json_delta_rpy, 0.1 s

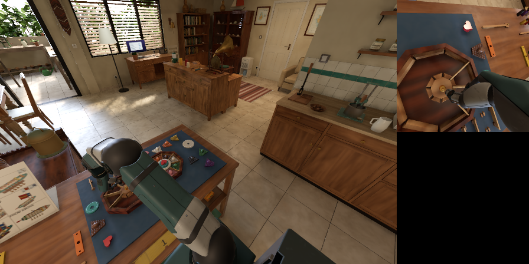R 649 116 934, 35 -52 -78, -28 74 -62, 0, tips 51 45 118, 20 45 119, 5 40 64. Base. Camera 2 113 1650, 57 -55 -61, -70 -72 0

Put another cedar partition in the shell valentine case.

{"arm": {"position": {"x": 24.1, "y": -17.9, "z": 0.8}, "rotation": {"roll": -1.0, "pitch": -0.4, "yaw": 7.7}}}
